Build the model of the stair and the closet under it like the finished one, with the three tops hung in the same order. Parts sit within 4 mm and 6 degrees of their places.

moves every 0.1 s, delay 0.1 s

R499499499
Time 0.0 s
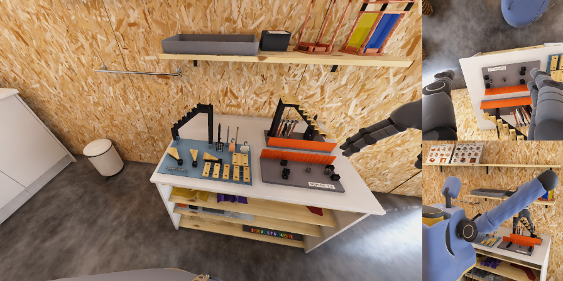C541 R626581325500600501407500536152t500408677i515590678m485590678e659464223 E520541

R498497499
R498493500e502497500
R499488500e502491501
R499484499e502487500
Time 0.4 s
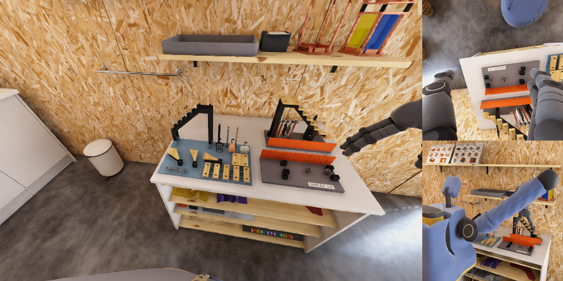C541 R626580325500600501407500536152t500408677i515590678m485590678e659465223 E520541

R498480499e502484499
R498475499e501481499
R498473500e500479499
R499476500e501481500
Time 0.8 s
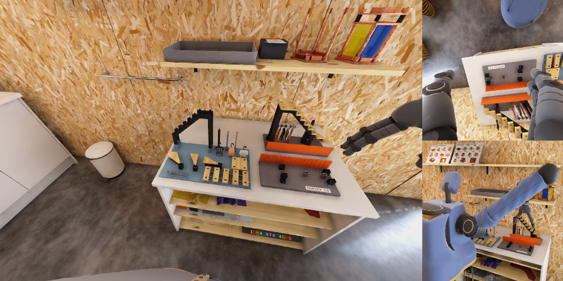C541 R626579325500600501407500536152t500408677i515590678m485590678e658465223 E520541

R499477499e502482500
R499478499e502482500
R498480499e502482500
R498479499e502483500
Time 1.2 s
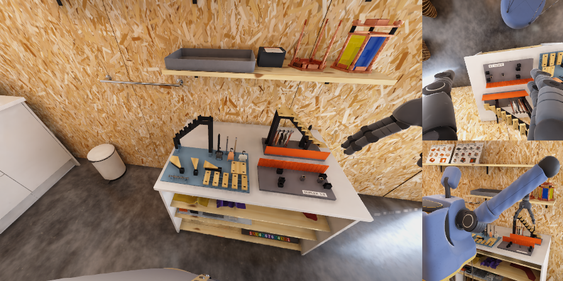C541 R626579325500600501407500536152t500408677i515590678m485590678e658464223 E520541

R498479500e502483500
R498479500e502483500
R499480499e502483500
R499479499e502483500
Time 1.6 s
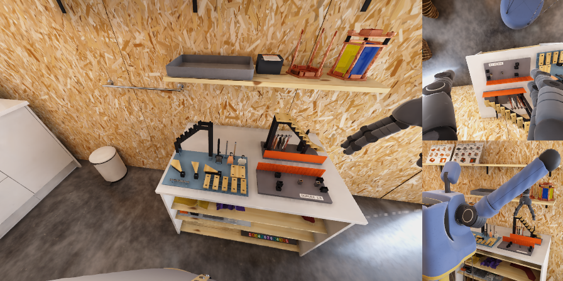C541 R626579325500600501407500536152t500408677i515590678m485590678e658464223 E520541

R498479499e502483500
R498479499e502483500
R498480500e503483500
R498479500e502482500
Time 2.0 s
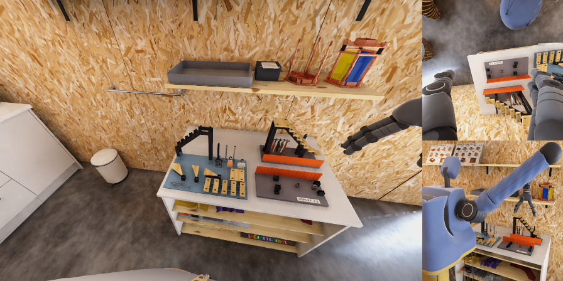C541 R626579325500600501407500536152t500408677i515590678m485590678e658464223 E520541

R499479499e502482500
R499479499e503483500
R498478499e503482500
R498477499e502481500
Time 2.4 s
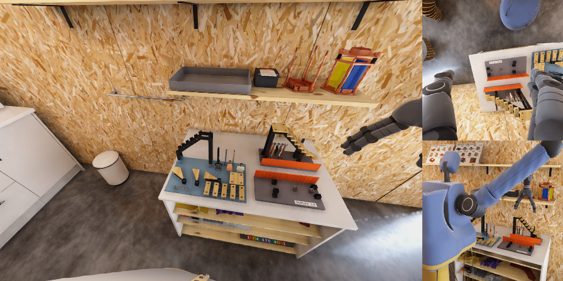C541 R626579325500600501407500536152t500408677i515590678m485590678e658465223 E520541

R498478500e502481500
R498481500e503483501
R498487499e504488501
R499492499e503494500
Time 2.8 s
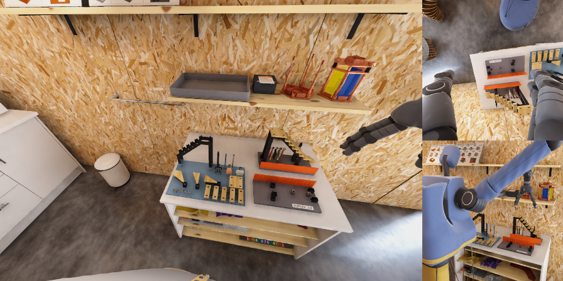C541 R626580325500600501407500536152t500408677i515590678m485590678e658465223 E520541

Re502500500
hold
hold
hold
B500500503
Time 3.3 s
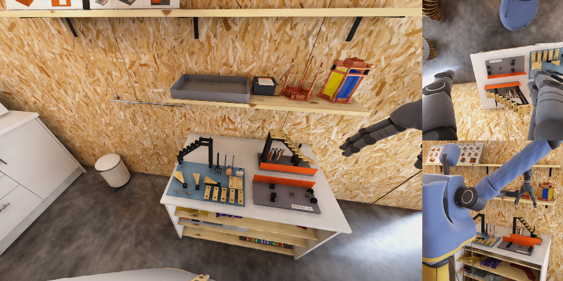C541 R626581325500600501407500536152t500408677i515590678m485590678e658464223 E520541

B500499516
B500498533
B500497547
B500496554
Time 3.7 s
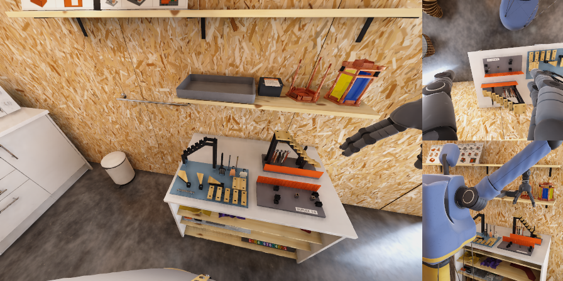C541 R626580326500600501407500536152t500408677i515590678m485590678e658464224 E520541

B500496551
R498498498 B500498539
B500499522
hold
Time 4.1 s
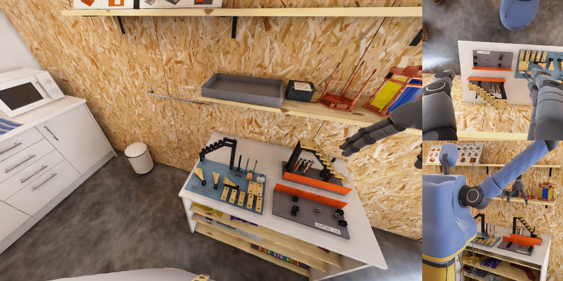C541 R626581325500600500407500536152t500408677i515590678m485590678e658464223 E520541

hold
hold
hold
hold
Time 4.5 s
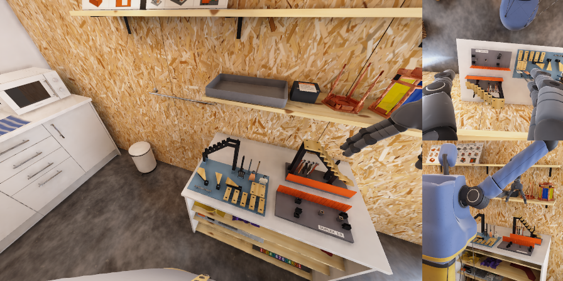C541 R626580325500600501407500536152t500408677i515590678m485590678e659464223 E520541

hold
hold
hold
E497501
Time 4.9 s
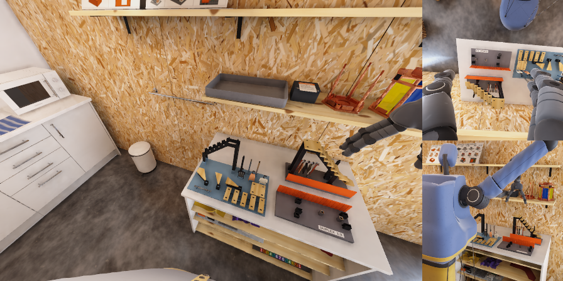C541 R626581325500600501407500536152t500408677i515590678m485590678e658464223 E520541

E479508
E450519
E421529
E406534
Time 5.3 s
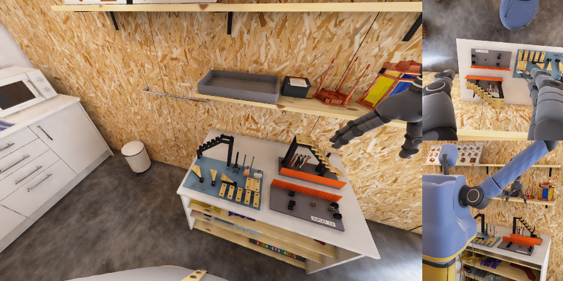C543 R618580336500600501404500528152t500408677i515590678m485590678e658463237 E516543

E411532
E437523
hold
hold
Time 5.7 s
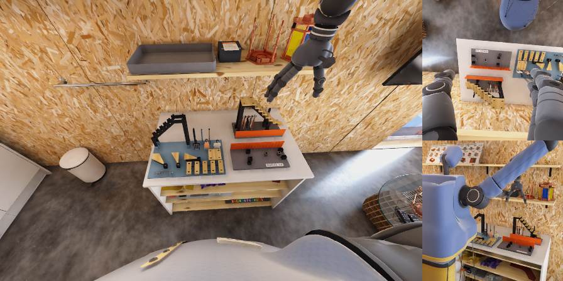C551 R570577374500600501400500491152t500408677i515590678m485590678e644460297 E494551

hold
hold
hold
hold
R507507495t500501500i500499500m500499500
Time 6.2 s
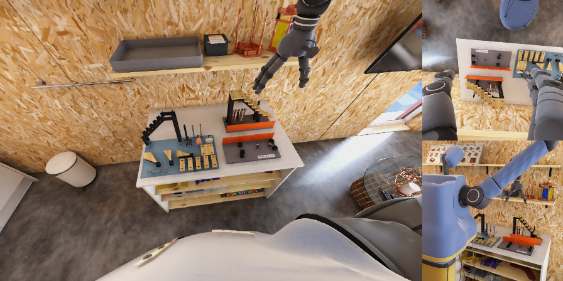C552 R563577378500600501401500486152t500408677i515590678m485590678e641460304 E491552

R517516492t500510500i500490500m500490500
R527524488500501500500t500512500i500488500m500488500
R534530485500502500500t500511499i500489499m500489499
R536533484500503500500t500508499i500490499m500490499
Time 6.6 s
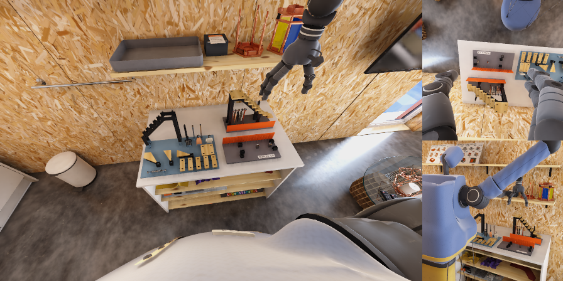C552 R571584375500600500401500487141t500417677i515581679m485581679e648465302 E491552

R535533484500503500500t500507500i500489500m500489500
R535534483500504500500t500506500i500488500m500488500
R534533483501505500500t500506500i500488500m500488500e535542482
R533534483501505500500t500507500i500488500m500488500e532542481
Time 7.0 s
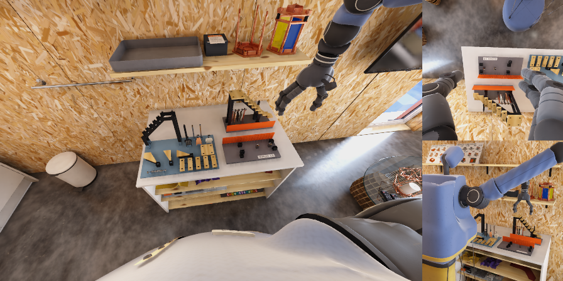C552 R587599369498600500400499492118t500427677i515568678m485568678e662479295 E491552

R534535483500506499500t500508500i500488500m500488500e524528479
R533535483500507499500t500508500i500488500m500488500e523527477
R532534483501508500500t500509500i500488500m500488500e524534475
R532536482501508500500t500509500i500488500m500488500e520528475
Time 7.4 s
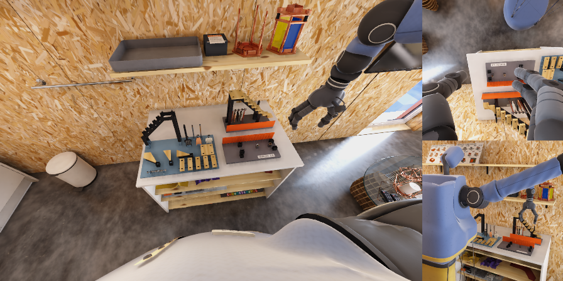C552 R602615362498600501400498501095t500436677i515553678m485553678e673494285 E491552

R532536482501507500500t500510500i500488500m500488500e517527475
R530537483500507500500t500510500i500488500m500488500e515524477
R529538483500507499500t500511500i500488500m500488500e512519480
R528540482501507499500t500512500i500488500m500488500e509514481
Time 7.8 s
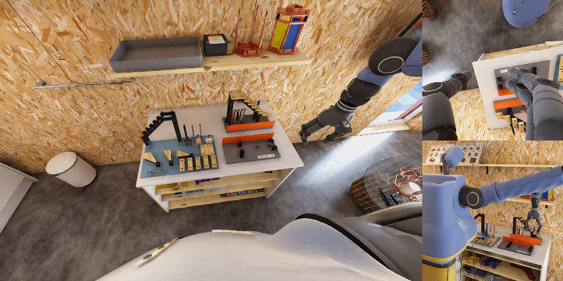C552 R617633355496600502401496513069t500447677i515539678m485539678e681506274 E491552

R524540481501507500500t500512500i500489500m500489500
R519541482501507500500t500512500i500495500m500495500
R514541484501507500500t500512500i500497500m500497500
R505536488501506500500t500512500
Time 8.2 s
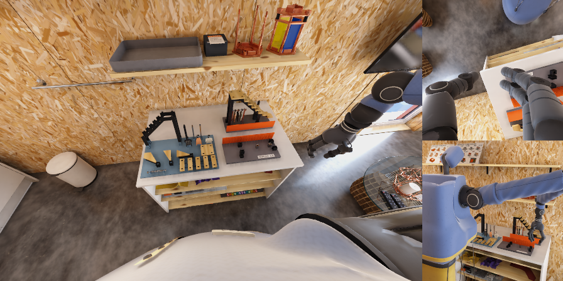C552 R628652347496600503403496523042t500462677i515526678m485526678e685512268 E491552

R496529492501505499500t500502499i500496499m500496499
R485524496500505499500t500503500i500499500m500499500
R476519500500505500500t500503499i500498499m500498499
R473512503500504500500t500509498i500496499m500496499
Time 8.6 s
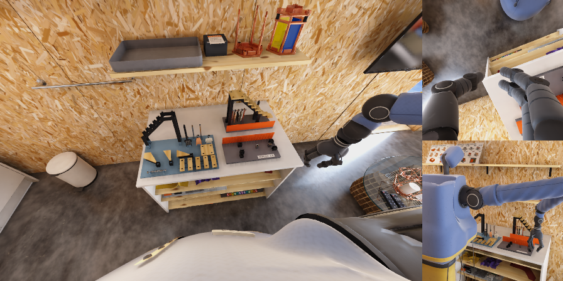C552 R627667344497600504405496532031t500470676i515524678m485524678e687523269 E491552

R473506505501504500500t500501500i500499500m500499500
R472504507501504500500t500503500i500498500m500498500
R474502507500503500500t500498501i500503501m500503501
R479501506500503500500
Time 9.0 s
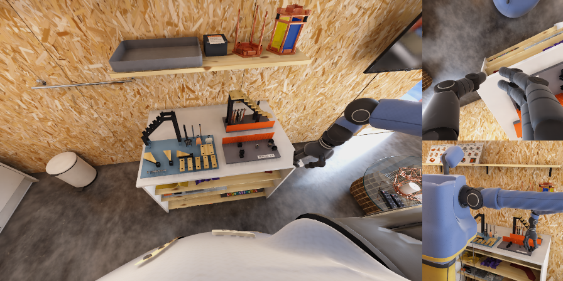C552 R616671346496600505408495538024t500475676i515522677m485522677e689547271 E491552

R483499505e496539505
R483499505500502499500e496533507
R483498505500502499500e494532509
R483498505500502500500e494525509
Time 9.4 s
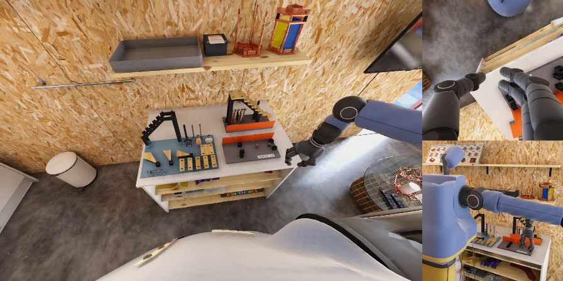C552 R608671349496600505409494541027t500474676i515524678m485524678e688568273 E491552

R483499505500502500500e495513512
R484498504500502500500e496504513
R486497504500502500500e497499512
R487497504500502500500e497497512
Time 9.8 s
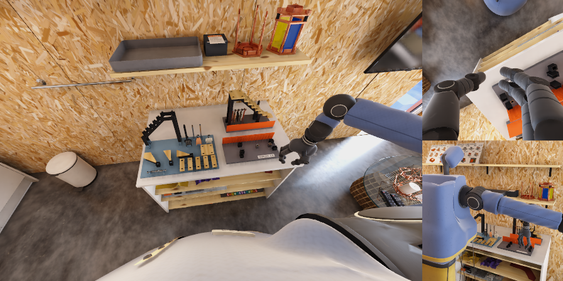C552 R601671351496600505410494544027t500474676i515524678m485524678e685576279 E491552

R487497504501502500500e497496511
R487498504501502500500e496496512
R487498503500502500500e497495512
R487497504500502500500e497495512
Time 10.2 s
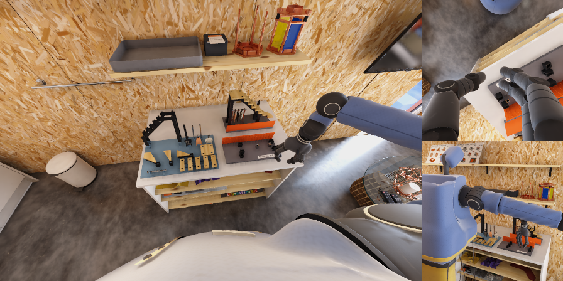C552 R595671354496600506412494547027t500474676i515524678m485524678e683576286 E491552

R486497504e496496513
R484496505500502500500e495495516
R482496506500503500500e494495518
R481496507500503500500e494495518
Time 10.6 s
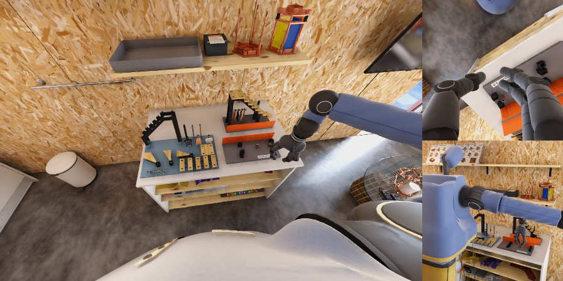C552 R590670356496600506413494549027t500474676i515524678m485524678e681575293 E491552

R481496507500502500500e493497518
R481496507500502500500e493496518
R479495508501503500500e490496521
R474494510501504500500e488493526
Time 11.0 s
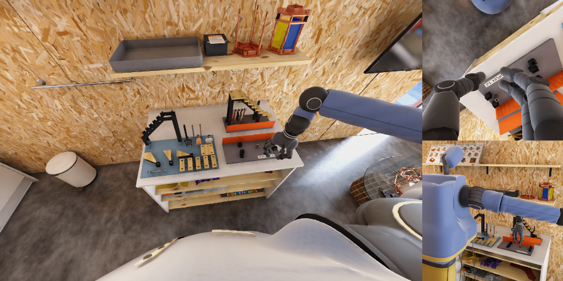C552 R582669359496600506415494553027t500474676i515524678m485524678e677574303 E491552

R471493511500504500500e485493530
R467492514500505500500e481493534
R459492517501506501500e474492540
R454490520501507501500e469490544
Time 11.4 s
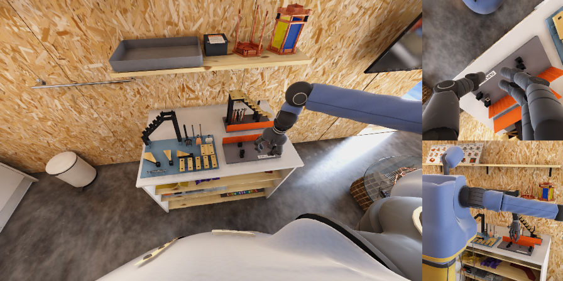C552 R569667365496600507419493559027t500474676i515524678m485524678e669571318 E491552

R453490521501507500500e466489545
R454490521501507500500e463483544
R455490521500507500500e463474542
R455489521501507500500e461467540
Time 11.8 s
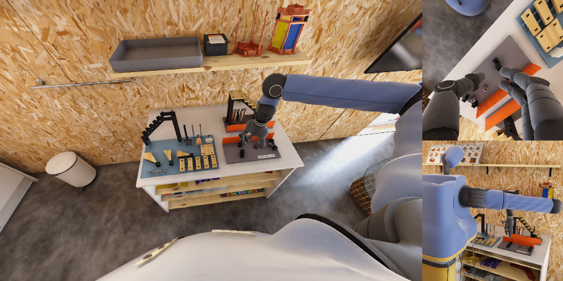C552 R549664375497600508426492567027t500474676i515524678m485524678e653566339 E491552

R454489522501507501500
R453490522501507501500
R454492523501507500500
R454491524501507500500
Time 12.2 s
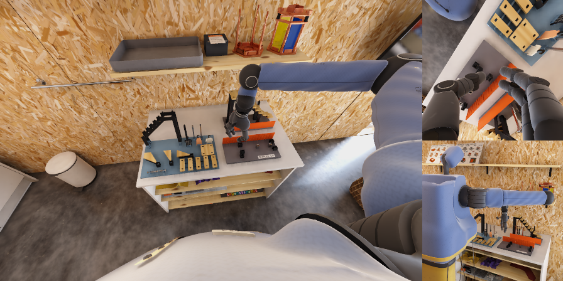C552 R530660385497600509434491575027t500474676i515524678m485524678e634557356 E491552

R454491524501507500500
R453492524501506500500
R453493525501505501500
R453495525502504501500
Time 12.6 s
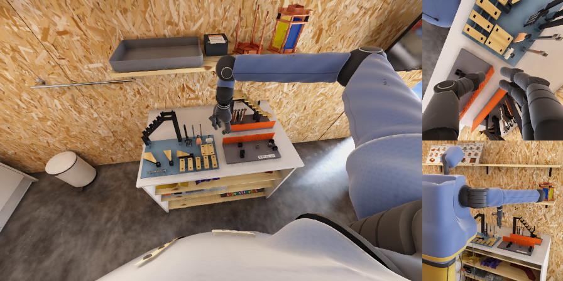C552 R509657397498600510442491581027t500474676i515524678m485524678e613557368 E491552

R454498525502503500500
R455501525501503500500
R460506522501502500500
R468510518
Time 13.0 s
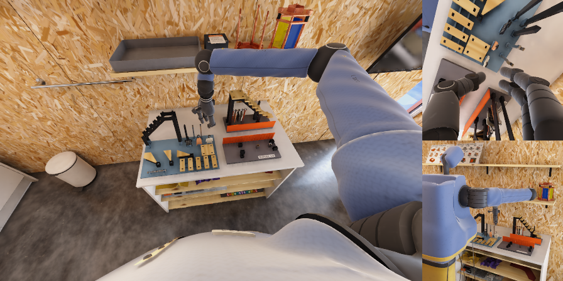C552 R489656409499599510447491584027t500474676i515524678m485524678e593557376 E491552

R479514512
R488515506
R495511502e487451504
R498505500501501501500e479416504
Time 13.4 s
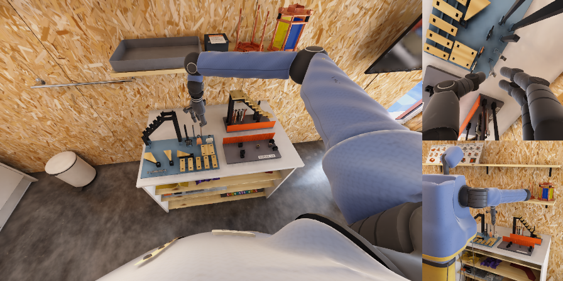C552 R480662415499599510447491584027t500474676i515524678m485524678e582561379 E491552

R500500500
hold
hold
hold
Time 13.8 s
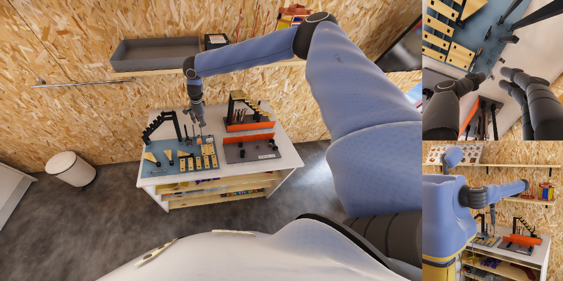C552 R479664416499599512448489585028t500474676i515524678m485524678e577539380 E491552

hold
hold
R498497497
R497497497
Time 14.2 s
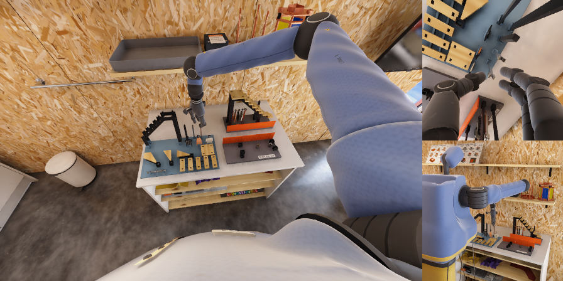C552 R479664416498599511448489585028t500474676i515524678m485524678e577539380 E491552

hold
hold
hold
hold
hold
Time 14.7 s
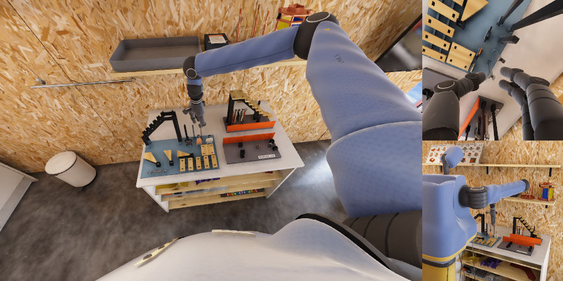C552 R478663415498599511448489585028t500474676i515524678m485524678e577539380 E491552

R501506500500499499500
R504513501
R503515501
R501512500500499500500
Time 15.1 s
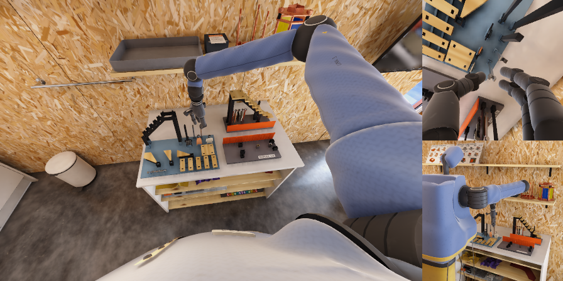C552 R480667416499599511447490584028t500474676i515524678m485524678e577541380 E491552

R499508499
R499505499500500500500
hold
hold
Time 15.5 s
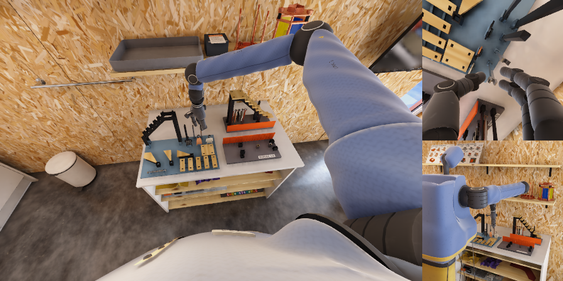C552 R480671416499599511447490584028t500474676i515524678m485524678e576544380 E491552

hold
hold
hold
R500499499
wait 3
Rt500509499m500491497
Rt500511497
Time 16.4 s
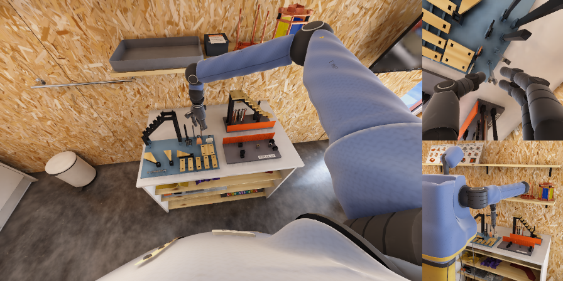C552 R480671416499599511447490584027t500474676i515524678m485524678e576545380 E491552

Rt500511497m500491497
Rt500510497m500491497
Rt500509497
hold
